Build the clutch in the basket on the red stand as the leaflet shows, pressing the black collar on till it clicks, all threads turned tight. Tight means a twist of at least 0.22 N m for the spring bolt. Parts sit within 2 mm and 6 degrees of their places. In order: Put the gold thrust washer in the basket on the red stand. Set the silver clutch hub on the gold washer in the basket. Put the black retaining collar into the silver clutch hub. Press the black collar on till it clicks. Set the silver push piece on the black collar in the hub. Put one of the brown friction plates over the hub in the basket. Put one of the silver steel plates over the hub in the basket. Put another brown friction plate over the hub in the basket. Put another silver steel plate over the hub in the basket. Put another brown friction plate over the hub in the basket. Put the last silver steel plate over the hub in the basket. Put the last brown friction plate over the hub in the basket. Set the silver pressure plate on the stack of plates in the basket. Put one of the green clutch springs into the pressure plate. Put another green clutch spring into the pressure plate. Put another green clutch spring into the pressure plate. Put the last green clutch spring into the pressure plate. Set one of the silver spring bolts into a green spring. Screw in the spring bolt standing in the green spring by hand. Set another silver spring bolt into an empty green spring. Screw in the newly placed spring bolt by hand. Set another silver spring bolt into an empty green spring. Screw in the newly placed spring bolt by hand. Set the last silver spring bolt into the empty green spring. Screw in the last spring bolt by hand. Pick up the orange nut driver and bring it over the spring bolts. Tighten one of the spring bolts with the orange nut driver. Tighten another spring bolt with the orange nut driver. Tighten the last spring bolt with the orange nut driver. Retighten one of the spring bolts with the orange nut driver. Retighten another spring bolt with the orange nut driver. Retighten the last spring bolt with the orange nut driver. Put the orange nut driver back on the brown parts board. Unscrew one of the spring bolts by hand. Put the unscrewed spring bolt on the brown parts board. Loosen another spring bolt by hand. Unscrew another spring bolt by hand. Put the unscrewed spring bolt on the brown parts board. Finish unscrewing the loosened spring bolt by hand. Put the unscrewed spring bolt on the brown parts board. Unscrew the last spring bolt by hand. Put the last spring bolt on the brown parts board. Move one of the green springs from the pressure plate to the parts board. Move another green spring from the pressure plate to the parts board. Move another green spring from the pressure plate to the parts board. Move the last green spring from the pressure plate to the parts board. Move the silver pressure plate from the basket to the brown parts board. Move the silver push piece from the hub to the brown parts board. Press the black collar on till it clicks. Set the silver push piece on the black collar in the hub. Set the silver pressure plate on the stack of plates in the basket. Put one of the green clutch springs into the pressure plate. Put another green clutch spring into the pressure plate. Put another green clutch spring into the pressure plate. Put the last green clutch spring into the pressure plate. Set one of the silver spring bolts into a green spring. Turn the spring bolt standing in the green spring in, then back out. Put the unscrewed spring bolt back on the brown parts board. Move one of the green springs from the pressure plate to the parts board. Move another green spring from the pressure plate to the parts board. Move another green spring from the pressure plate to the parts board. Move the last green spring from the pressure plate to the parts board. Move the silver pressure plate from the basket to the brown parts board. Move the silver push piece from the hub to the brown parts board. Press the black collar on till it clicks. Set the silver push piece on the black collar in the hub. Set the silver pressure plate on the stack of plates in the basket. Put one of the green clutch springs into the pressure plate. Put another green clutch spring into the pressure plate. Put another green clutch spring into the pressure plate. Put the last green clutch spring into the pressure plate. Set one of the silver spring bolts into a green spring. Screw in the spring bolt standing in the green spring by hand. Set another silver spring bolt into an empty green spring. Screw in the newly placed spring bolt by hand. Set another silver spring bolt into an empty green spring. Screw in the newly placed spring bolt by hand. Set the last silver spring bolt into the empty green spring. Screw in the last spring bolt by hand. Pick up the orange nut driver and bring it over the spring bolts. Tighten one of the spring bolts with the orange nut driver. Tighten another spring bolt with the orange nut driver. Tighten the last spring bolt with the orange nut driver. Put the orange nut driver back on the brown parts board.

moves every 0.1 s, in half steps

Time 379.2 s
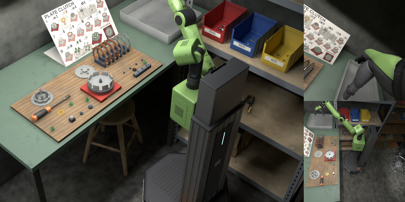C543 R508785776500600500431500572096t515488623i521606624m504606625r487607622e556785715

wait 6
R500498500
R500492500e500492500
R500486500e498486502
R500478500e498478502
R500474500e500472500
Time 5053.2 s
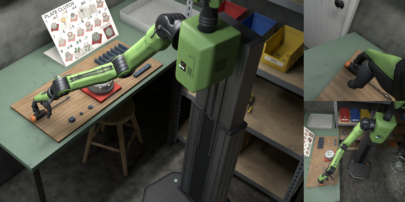C543 R389846599493599490413499550049t515515624i524578626m506581626r490540567e481791623

R517506485496500500500
R517508485494502500500m500499501
R515510485m500498501
R513510487496500500500
hold
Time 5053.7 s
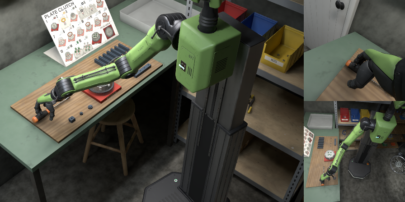C543 R392846597492599487414499550048t515515624i524578626m506578626r490540567e484793624

Rm500501500
hold
hold
Rm500501500
hold
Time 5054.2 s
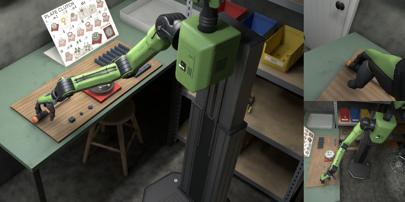C543 R392846596491599486413499550048t515515624i524578626m506578626r490540567e485793624

hold
R506508494498500500500
R510510491496500500500
R511510489496500500500m500502500
R510512491496500500500
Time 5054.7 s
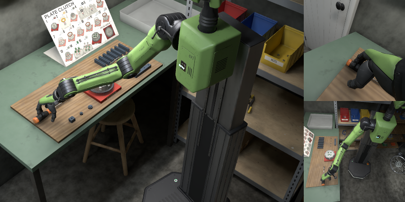C543 R394847595490598484413500550047t515515624i524578626m506577625r490540567e486794625

R506510494496500500500
R504506496
R500498498500500498500m500504501
R498488498504500498500m500504501
R496480498506500496500
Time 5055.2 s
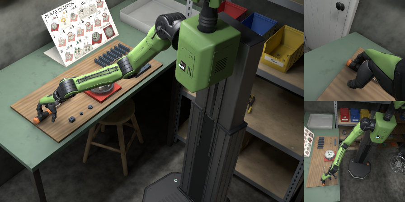C543 R394845595491598485413500550049t515515624i524578626m506580625r490540567e487794625

R498476498506500496500m500500501
R498476498506500498500m500498500
R500478500504500498500
hold
R500496500
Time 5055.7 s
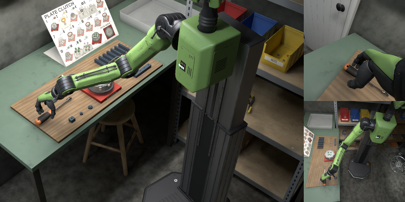C543 R394841595493599488414500550048t515515624i524578626m506579625r490540567e485793625

hold
hold
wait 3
R500488500502498500500t500492500i500508500m500508500
R500474500502498502500t500483500i500517500m500516500
R502450498504496506500t500476499i500523499m500523500
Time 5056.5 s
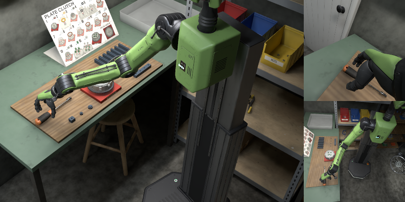C543 R394837595492599489413498550072t515504625i524591626m506590626r490540567e484793625

R508432498506494508500t500480498m500520499
R512416497509492510500m500512499
R516410497509492510500i500505499m500505500
R516408497509492512500
R516410495509492512500
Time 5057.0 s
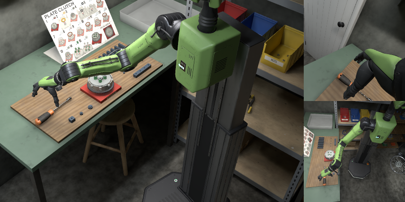C543 R397815595483598495411487543096t515488623i524606624m506607625r490540567e484790632

R518410495509492512500
R522410497507492514500
R526416497507492514500
R526426497507492512500
R522446497506494508500
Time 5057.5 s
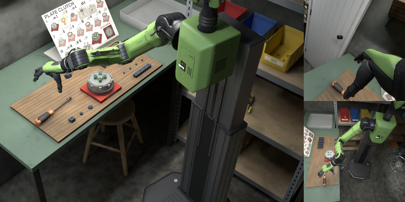C543 R402794594472596500410474535096t515488623i524606624m506607625r490540567e481785638

R516466497504496504500
R508484498502498502500
hold
hold
hold
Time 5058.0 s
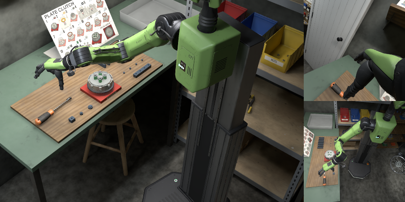C543 R404791594471596501410472534096t515488623i524606624m506607625r490540567e481784639

hold
hold
hold
hold
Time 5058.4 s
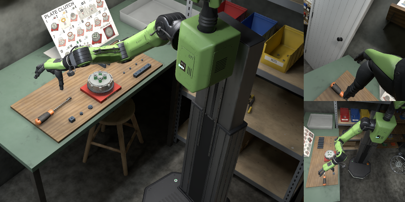C543 R404791594471596501410472534096t515488623i524606624m506607625r490540567e481784639

hold
hold
hold
hold
hold
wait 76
done
